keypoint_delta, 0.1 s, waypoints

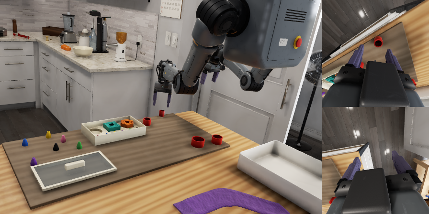R 349 424 1754, -9 98 19, 79 -5 61, 94. L 60 520 1497, 0 100 -1, 100 0 -8, 66. Base. Camera 608, 4 34 94, 99 -11 0

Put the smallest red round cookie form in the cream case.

R500500500500500499500501499 L507515508501500498502501505 B500500500
